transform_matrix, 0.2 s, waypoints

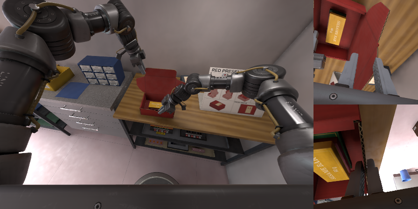R 533 -22 67, 1 55 -83, -100 0 -1, 7. L 688 80 276, 14 -28 -95, 99 2 14, 27. Base. Head 0 50. Camera 122 1 624, 65 0 -76, 0 -100 0
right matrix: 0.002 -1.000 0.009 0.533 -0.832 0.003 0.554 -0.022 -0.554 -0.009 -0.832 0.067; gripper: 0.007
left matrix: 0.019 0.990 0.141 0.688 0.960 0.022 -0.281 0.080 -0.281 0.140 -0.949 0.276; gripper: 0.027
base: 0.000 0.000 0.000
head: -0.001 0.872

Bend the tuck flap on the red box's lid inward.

right matrix: 0.003 -1.000 -0.001 0.535 -0.830 -0.003 0.557 -0.021 -0.557 -0.001 -0.830 0.065; gripper: 0.005
left matrix: 0.025 0.995 0.102 0.686 0.962 0.004 -0.274 0.073 -0.273 0.105 -0.956 0.244; gripper: 0.023
base: 0.000 0.000 -0.001
